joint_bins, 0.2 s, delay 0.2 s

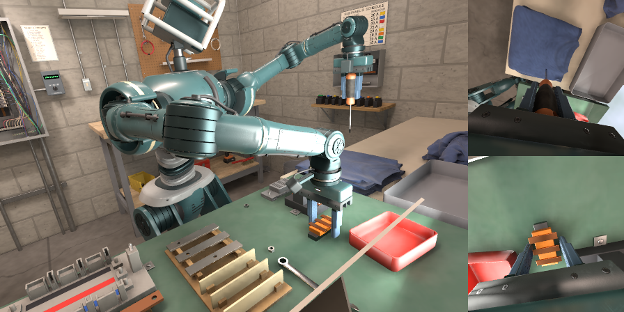R joints 94 17 -109 87 -85 72 -4, 475 -42 16, 0 0 -100, -95 31 0, 52. L joints 138 62 -121 95 112 -101 104, 431 371 266, 0 0 -100, 97 -24 0, 33. Torso joints 375. Base. Camera 643 -582 401, -58 75 -33, 81 58 -10

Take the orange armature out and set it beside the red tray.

129 128 129 128 129 129 128 145 128 128 128 128 128 128 128 0 128 128 128 128
